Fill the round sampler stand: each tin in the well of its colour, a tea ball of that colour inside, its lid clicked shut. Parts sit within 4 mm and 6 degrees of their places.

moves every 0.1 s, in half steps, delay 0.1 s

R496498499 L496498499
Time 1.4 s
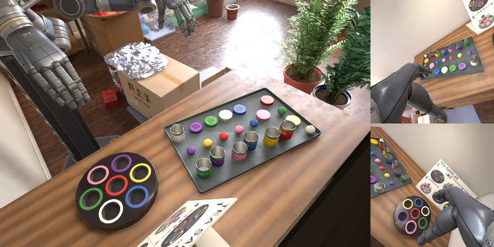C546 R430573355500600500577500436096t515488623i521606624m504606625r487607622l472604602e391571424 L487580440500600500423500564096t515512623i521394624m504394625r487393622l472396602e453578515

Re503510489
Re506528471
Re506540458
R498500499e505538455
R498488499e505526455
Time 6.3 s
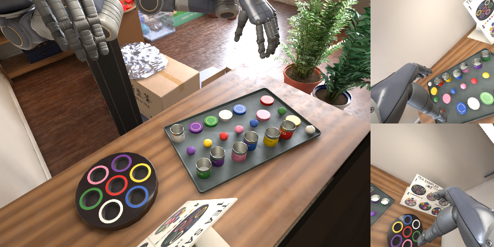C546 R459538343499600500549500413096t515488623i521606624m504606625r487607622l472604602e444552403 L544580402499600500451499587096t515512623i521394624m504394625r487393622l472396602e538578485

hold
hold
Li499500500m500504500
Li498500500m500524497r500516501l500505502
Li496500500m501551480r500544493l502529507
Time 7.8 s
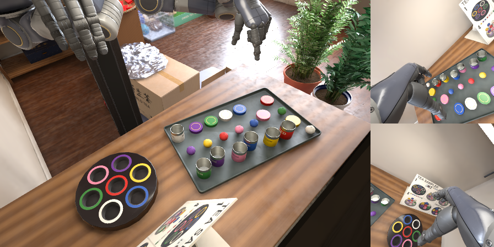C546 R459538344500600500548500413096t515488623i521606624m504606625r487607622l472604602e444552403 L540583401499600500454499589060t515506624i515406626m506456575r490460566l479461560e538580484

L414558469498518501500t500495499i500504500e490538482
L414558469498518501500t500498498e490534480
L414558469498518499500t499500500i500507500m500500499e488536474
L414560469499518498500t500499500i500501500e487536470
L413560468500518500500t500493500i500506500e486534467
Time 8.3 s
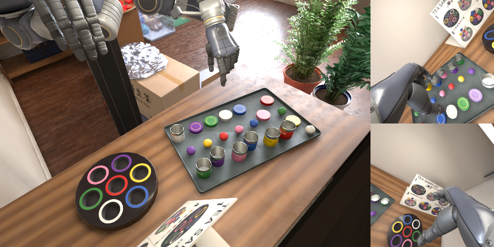C546 R459538343499600500548500413096t515488623i521606624m504606625r487607622l472604602e444552403 L518599392500600499469501595046t515495625i515413626m506456575r490460566l479461559e535591478

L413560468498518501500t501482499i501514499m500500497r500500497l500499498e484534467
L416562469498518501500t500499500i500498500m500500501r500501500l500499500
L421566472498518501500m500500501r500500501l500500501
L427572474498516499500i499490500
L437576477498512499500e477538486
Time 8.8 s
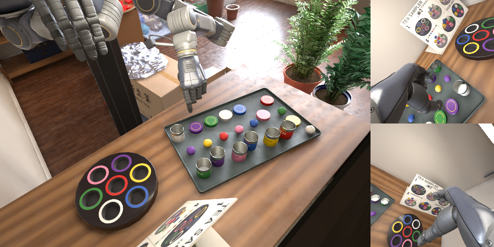C546 R459538343500600500548500413096t515488623i521606624m504606625r487607622l472604602e444552403 L495617384500600498486502599038t515489625i516417626m506456574r490460566l479461559e530600469

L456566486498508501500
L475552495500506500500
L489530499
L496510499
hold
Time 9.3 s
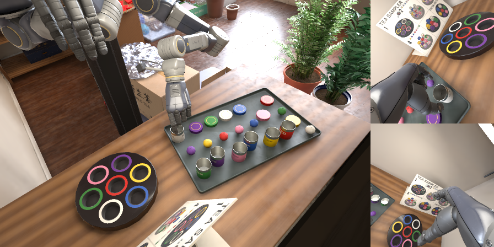C546 R459538343500600500548500413096t515488623i521606624m504606625r487607622l472604602e444552403 L484633380500600498494502600043t515493625i515413625m506456574r490460567l479461560e525608469

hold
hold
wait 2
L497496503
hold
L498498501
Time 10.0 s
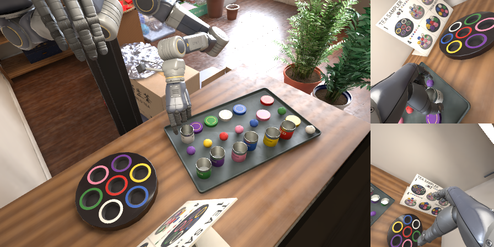C546 R459538343500600500548500413096t515488623i521606624m504606625r487607622l472604602e444552403 L484633380500600498494502600043t515493625i515413625m506456574r490460567l479461560e525608469

hold
hold
L516500497
L536500495498498501500
L540500494
L532502497500498500500
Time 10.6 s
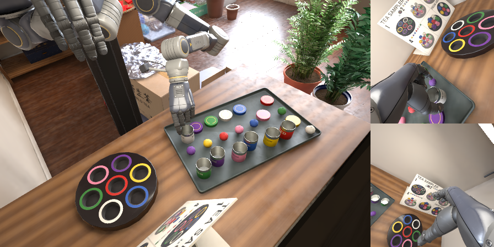C546 R459538343500600500548500413096t515488623i521606624m504606625r487607622l472604602e444552403 L489633379500600497493503600043t515493625i515413625m506456574r490460567l479461560e526608471

L518502499
hold
hold
hold
hold
L498498501
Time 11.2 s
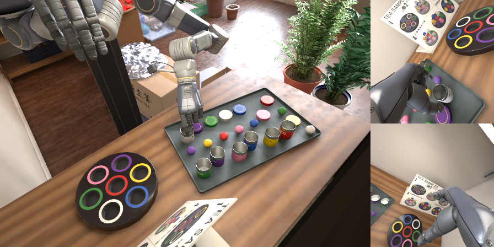C546 R459538343500600500548500413096t515488623i521606624m504606625r487607622l472604602e444552403 L493634379500600497492503600043t515493625i515413625m506456574r490460567l479461560e526608473

L498506501
L498518501
L496528501e494508508
L496530501
L498526501t500496500i500505500
L498518501
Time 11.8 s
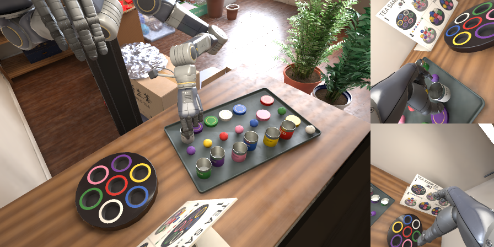C546 R459538343500600500548500413096t515488623i521606624m504606625r487607622l472604602e444552403 L493639379500600497492503600043t515493625i515413625m506456574r490460567l479461560e524610475

L498510501i500505500
Lt500497500i500505500
Lt500497500i500505500
Li500505500
Lt500497500i500505500
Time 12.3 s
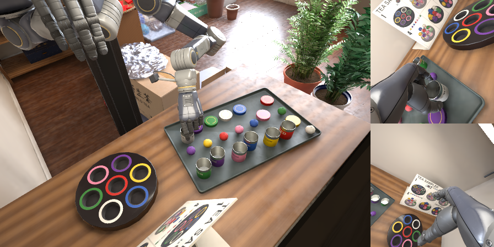C546 R459538343500600500548500413096t515488623i521606624m504606625r487607622l472604602e444552403 L493642379500600497492503600034t515488625i515421625m506456574r490460567l479461560e523611475

Lt500497500i500505500
Lt500496500i500505500
Lt500495500i500505500
Lt500499500i500501500
Lt500495499i500505499m500500499r500500499l500500499
Lt501491498i501510498m500500497r500500497l500500497
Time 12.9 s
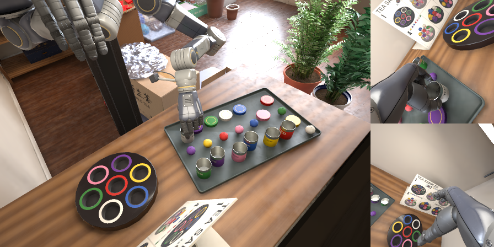C546 R459538343500600500549500413096t515488623i521606624m504606625r487607622l472604602e444552403 L493642379500600497492503600028t515485625i515426626m506456574r490460567l479461560e523611475

Lt501488498i501512497l501500497
Lm500500497r500500497
L496484499t500488499i501512498m500500497r500500497l501499497
L492460494m500500497
L479442477500502500500m500500497r500500497
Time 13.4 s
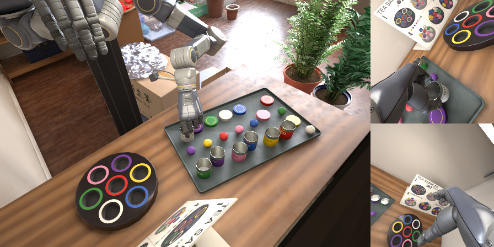C546 R459538343500600500548500413096t515488623i521606624m504606625r487607622l472604602e444552403 L493640378500600497492503600027t515484624i515428625m506456570r490460562l479461556e524611475

L459436454500506500500m500500497r500500497l500500498e519460417
L445446435499508498500e509456397
L435464423499510498500m500500497r500499497l500500498e493462393
L430482419500510500500e478470398
L429492417500510500500m500500497r500499498l500499498e467476403
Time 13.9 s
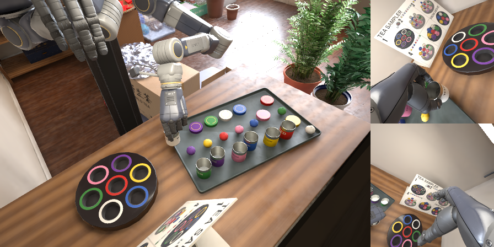C546 R459538343500600500548500413096t515488623i521606624m504606625r487607622l472604602e444552403 L480627362500600498499502600027t515483625i515428625m506456565r490460558l479460553e526601452

L429496417498510501500e460478410
L429498417498510501500m500499498r500499499e454476416
L431498414498510499500e447474420
L431500414498510499500e440474424
L431502416498510501500t500488498r499499499l500499500e435474430
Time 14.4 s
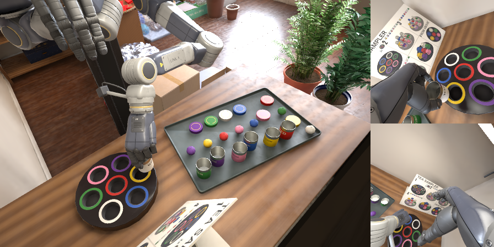C546 R459538343500600500548500413096t515488623i521606624m504606625r487607622l472604602e444552403 L460626339500600498509502600027t515483625i515428625m506455563r490458557l478459551e514594427

L431504416498510501500
L434508418498510499500
L437518421498510499500
L450528438498508501500
L470536461
